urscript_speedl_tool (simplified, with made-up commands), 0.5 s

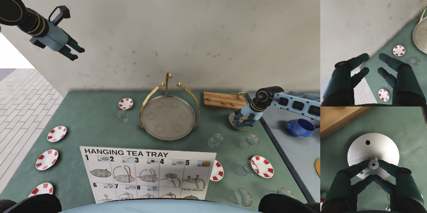R 449 578 338, 0 100 0, 84 0 -54, 14, tips 19 -15 130, 19 16 131, -19 5 127, -19 -5 127. L -327 225 450, 0 77 64, 71 45 -54, 21, tips 19 18 131, 19 -18 131, -19 -18 131, -19 18 131. Base. Head 0 52. Camera 634, 0 79 61, 100 0 0

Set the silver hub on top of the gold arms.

right: speedl(in_tool([0.005, -0.066, -0.141, 0.03, 0.01, -0.04]), a=5)
right: rq_move(255)
right: set_thumb([0.000, 0.000, 0.000])
right: set_index([0.000, 0.000, 0.000])
right: set_middle([0.000, 0.000, 0.000])
right: set_ring([0.000, 0.000, 0.000])
left: speedl(in_tool([0.001, 0.000, 0.000, 0.00, 0.00, 0.00]), a=5)
left: rq_move(208)
left: set_thumb([0.000, 0.000, 0.000])
left: set_index([0.000, 0.000, 0.000])
left: set_middle([0.000, 0.000, 0.000])
left: set_ring([0.000, 0.000, 0.000])
set_base([0.000, 0.000, 0.000])
set_head([0.00, 0.00])
